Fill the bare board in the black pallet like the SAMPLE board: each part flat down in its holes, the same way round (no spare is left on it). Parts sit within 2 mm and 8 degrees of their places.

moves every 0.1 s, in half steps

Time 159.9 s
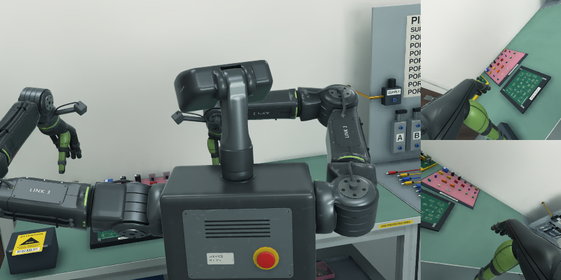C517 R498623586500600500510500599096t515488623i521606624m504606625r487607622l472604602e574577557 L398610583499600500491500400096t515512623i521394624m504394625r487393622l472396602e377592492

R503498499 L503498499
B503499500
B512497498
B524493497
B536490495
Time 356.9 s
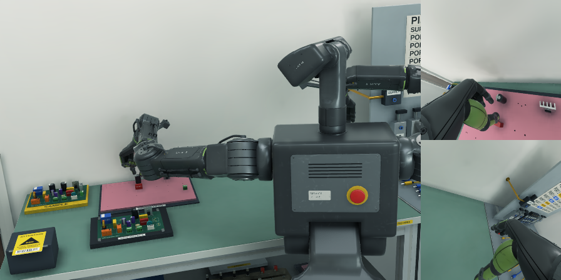C517 R594623655500600500540499591096t515488623i521606624m504606625r487607622l472604602e659579609 L422663700502600499580498440011t515472625i515435625m506457574r490460566l479461560e454622609

L492504535501490504500
L496498514
hold
hold
hold
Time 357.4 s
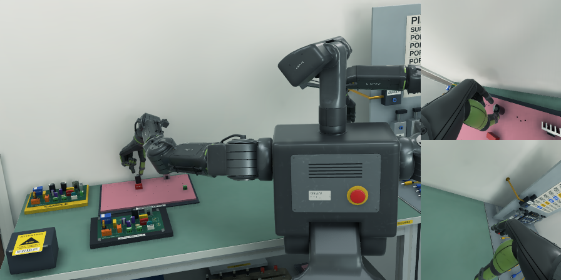C517 R594622655500600500540499591096t515488623i521606624m504606625r487607622l472604602e659579609 L421664705501600499582499443011t515472625i515435625m506457574r490460566l479461560e460621616

L502504499t500504500i500496500
L502510499t500505500i500495500
L502512496
L502512496
L500510497
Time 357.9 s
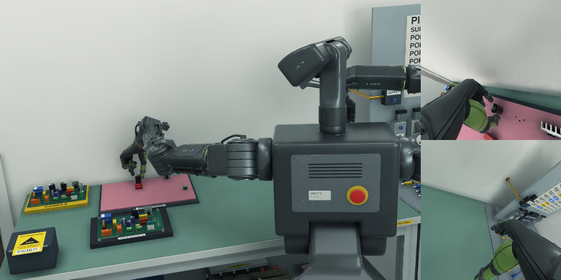C517 R594623655500600500540500591096t515488623i521606624m504606625r487607622l472604602e659579609 L421667705500600499582500443018t515476625i515430625m506457574r490460566l479461560e460623616

L503508497
L503504497
hold
L500498497
hold
hold
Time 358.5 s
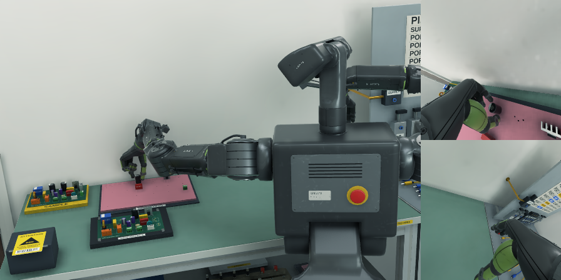C517 R594622655500600500540500591096t515488623i521606624m504606625r487607622l472604602e659579609 L421669705500600499582500443018t515476625i515430625m506457574r490460566l479461560e460623616

hold
Lt500493500i499504500
hold
Lt500494500i500504500
Lt500495500i500505500
Lt500495500i500505500
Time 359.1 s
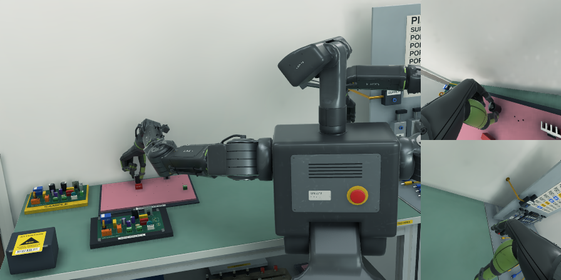C517 R594622655500600500540500591096t515488623i521606624m504606625r487607622l472604602e659579609 L421669705500600499582500443008t515469625i515435626m506457574r490460566l479461560e460623616

Lt500499500i500505500
Lt501496499i501504499
Lt501495498m500500498r500500498l500500498
Lt501492498i501505499m500500497r500500497
L503494497l501500497
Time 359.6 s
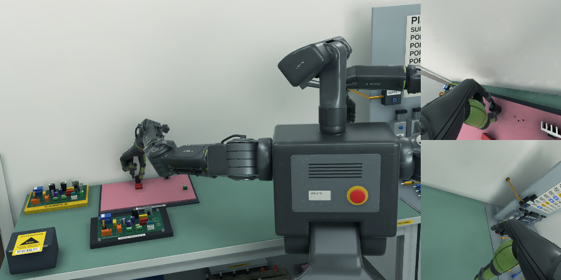C517 R594622655500600500540500591096t515488623i521606624m504606625r487607622l472604602e659579609 L421669705500600499582500443007t515468625i516436626m506457572r490460563l479461558e460623616

L503488497i500506499m500500497r500500497
L502478496
L502458493t500494499m500499498r499499498l500499499
L501436489
L500434469
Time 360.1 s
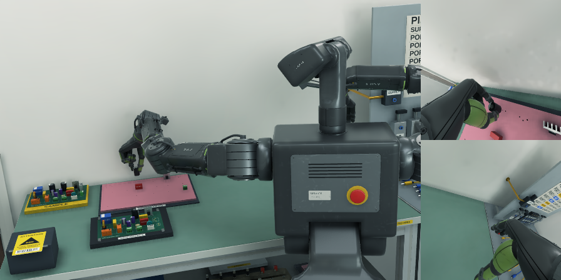C517 R594623655500600500540500591096t515488623i521606624m504606625r487607622l472604602e659579609 L421659703500600500582500443007t515468625i515436626m506456569r490459561l479460555e458621615

L501456438
L499480406500498500500
L495494383
L498496370
L500496366
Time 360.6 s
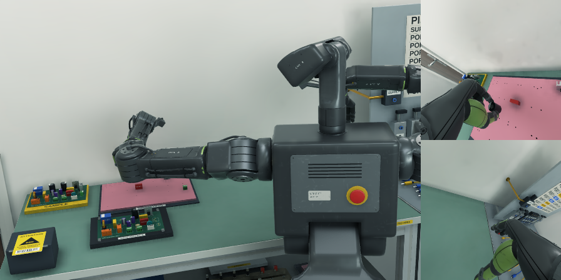C517 R594622655500600500540500592096t515488623i521606624m504606625r487607622l472604602e659579609 L420655676499600500583501444007t515468625i515436626m506456569r490459561l479460555e441616588

L500496366497498497500e464406372
L500498366e485402379
L500500366e501408383
L498502368500498497500e515414385
L498508373e524430396
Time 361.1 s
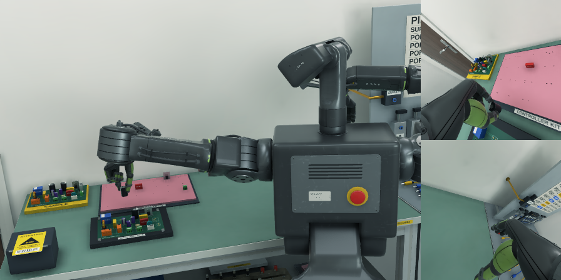C517 R594623655500600500540500591096t515488623i521606624m504606625r487607622l472604602e659579609 L419656644499600500583501445007t515468625i515436626m506456569r490459561l479460555e438591555

L499512388
L500512418499498498500
L501510453
L501504479
L502500493499500498500
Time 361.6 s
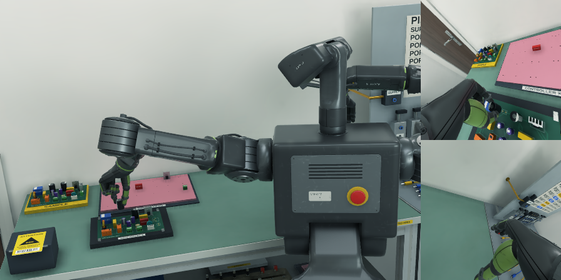C517 R594622655500600500540499591096t515488623i521606624m504606625r487607622l472604602e659579609 L419659626500600500584500445007t515468625i515436626m506456569r490459561l479460555e443583541

L502498499
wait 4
L503498500
hold
hold
hold
L502508499501500502500
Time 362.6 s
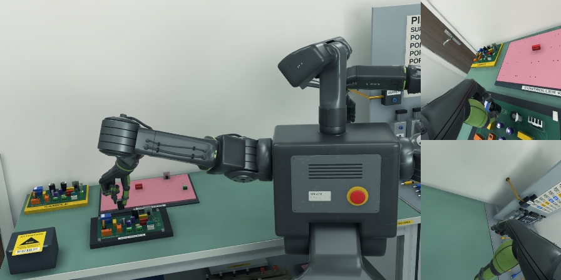C517 R594622655500600500540499591096t515488623i521606624m504606625r487607622l472604602e659579609 L419659626500600499584499445007t515468625i515436626m506456569r490459561l479460555e443583541

L500518497504502502500
L502522496505502503500
L502520496505502503500
L503520497
L502516499
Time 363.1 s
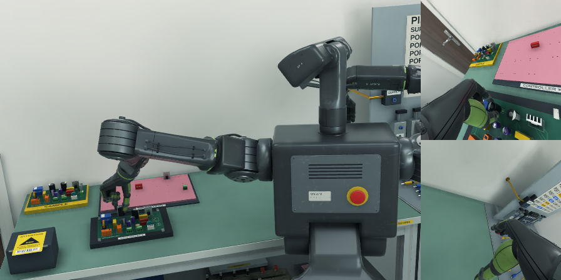C517 R594622655500600500540499591096t515488623i521606624m504606625r487607622l472604602e659579609 L419664625498600503583503444007t515468625i515436626m506456569r490459561l479460555e442584541

L503510500
L503506500
L502502499
hold
hold
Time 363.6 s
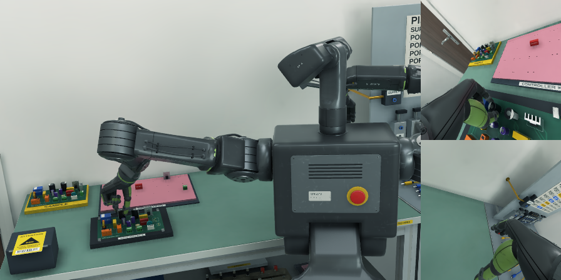C517 R594622655500600500540499591096t515488623i521606624m504606625r487607622l472604602e659579609 L419667625498600503583503444007t515468625i515436626m506456569r490459561l479460555e442585542

hold
L503498500501500504500
L503500500502502506500
hold
L503500497
